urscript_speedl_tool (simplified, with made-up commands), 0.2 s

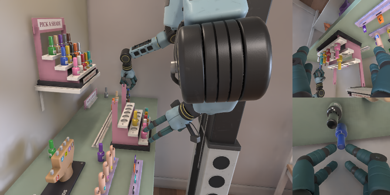R -88 428 1247, 7 94 33, -98 0 21, 14, tips 19 -15 130, 19 15 130, -19 15 130, -19 -15 130. L 82 358 605, -38 77 52, -81 0 -59, 112, tips 19 66 131, 19 -66 131, -19 -66 131, -19 66 131. Base. Camera 511, 2 37 93, 100 -6 0

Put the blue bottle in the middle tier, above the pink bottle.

right: speedl(in_tool([0.006, 0.001, 0.013, 0.01, 0.00, 0.02]), a=5)
right: rq_move(237)
right: set_thumb([0.000, 0.020, 0.004])
right: set_index([0.000, -0.015, 0.005])
right: set_middle([0.000, -0.017, 0.006])
right: set_ring([0.000, 0.018, 0.005])
left: speedl(in_tool([-0.001, 0.001, 0.001, 0.00, 0.00, 0.00]), a=5)
left: rq_move(0)
left: set_thumb([0.000, 0.000, 0.000])
left: set_index([0.000, 0.000, 0.000])
left: set_middle([0.000, 0.000, 0.000])
left: set_ring([0.000, 0.000, 0.000])
set_base([0.000, 0.000, 0.00])
